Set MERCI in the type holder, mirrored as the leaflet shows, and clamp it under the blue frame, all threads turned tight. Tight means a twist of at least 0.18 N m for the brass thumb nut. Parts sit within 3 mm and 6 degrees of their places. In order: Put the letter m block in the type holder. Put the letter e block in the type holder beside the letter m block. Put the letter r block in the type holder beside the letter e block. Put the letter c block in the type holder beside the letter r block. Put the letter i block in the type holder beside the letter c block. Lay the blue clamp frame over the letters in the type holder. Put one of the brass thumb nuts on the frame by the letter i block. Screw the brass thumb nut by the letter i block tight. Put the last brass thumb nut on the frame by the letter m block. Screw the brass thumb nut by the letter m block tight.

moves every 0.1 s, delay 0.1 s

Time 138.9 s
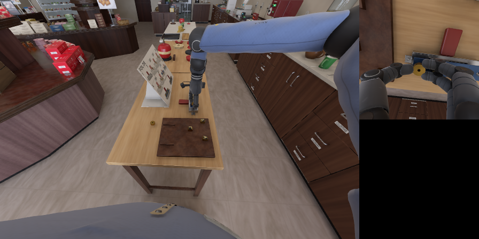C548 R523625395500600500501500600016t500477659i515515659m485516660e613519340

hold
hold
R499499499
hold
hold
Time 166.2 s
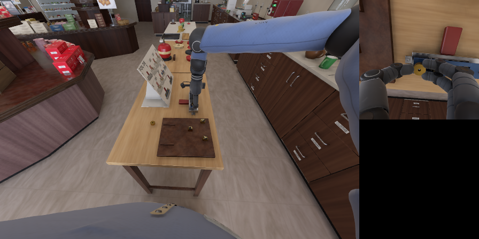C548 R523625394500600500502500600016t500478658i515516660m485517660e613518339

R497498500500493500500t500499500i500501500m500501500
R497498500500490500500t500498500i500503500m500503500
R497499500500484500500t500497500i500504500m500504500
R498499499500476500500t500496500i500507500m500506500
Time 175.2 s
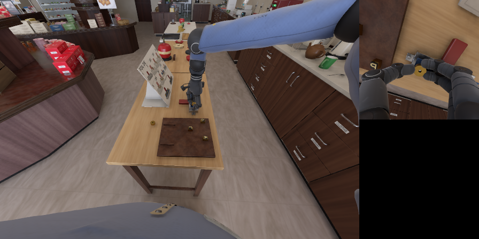C548 R523625394501600501472500596015t500479658i515513659m485520660e610509338

hold
hold
R499499499500500500500
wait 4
R499499500t500505498i500498499m500493498
R500498500t500499500i500501500m500499500e498495499
R500498501500500501500t500498500i500502500m500501500e499494498
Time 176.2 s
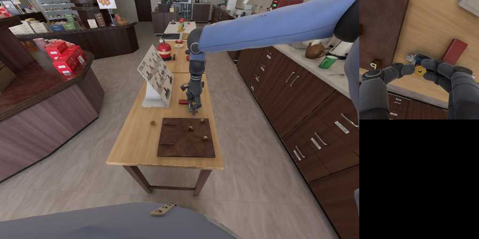C548 R523625394502600501471500596015t500479658i515513659m485521660e609509338

Rt500497500i500503500m500502500e500498499
Rt500497500i500505500m500504500
R500499500t500491502i500513500m500509500
Rt500489501i500516499m500509499
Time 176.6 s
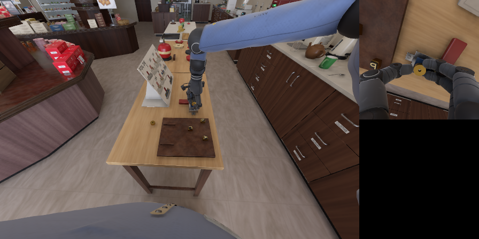C548 R523625394501600501472500596022t500476659i515517660m485523661e609506337

Rt500493500i500514500m500506499
Ri500506500
Rt500500499i500501501
hold
hold
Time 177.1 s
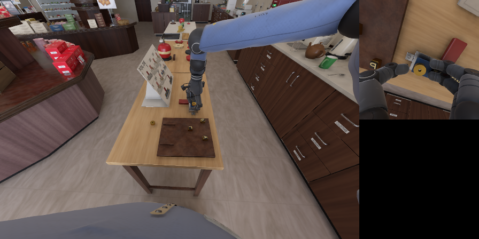C548 R523625394501600501471500596043t500467659i515532659m485532660e609506337

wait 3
Re496495500
hold
R499498499
R499496499
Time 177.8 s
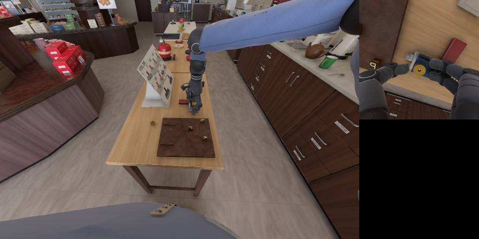C548 R523625394501600501471500596043t500467658i515531660m485532660e608505337

R499492499e499495498
R497484498500498500500e497489497
R493475497500495500500
R485476493500487500500
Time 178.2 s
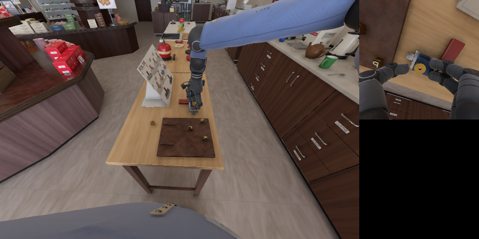C548 R523623394501600501471500596043t500467658i515531660m485532660e608501336

R475487488499477500500
R465494485500469500500e474488504
R459497482500464500500e469487504
R457498479500461500500e468489505
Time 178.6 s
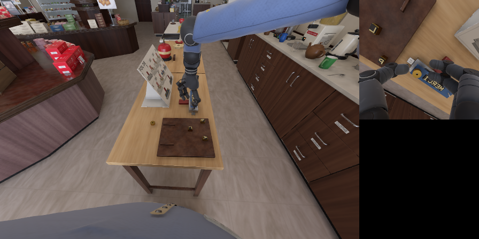C548 R515615390500600500447500585043t500467658i515531660m485532660e601495336

R457499480500460500500e468490505
R458499480500461500500e467490504
R457500480499461501500e469498506
R456500480499460501500e469500506
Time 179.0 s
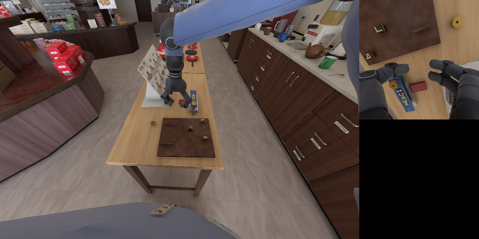C548 R494615381501600501405500532043t500467658i515531660m485532660e586489337

R456502480500460501500
R457508480500461500500
R457517479500461500500e458501505
R461523482500464500500e461504505
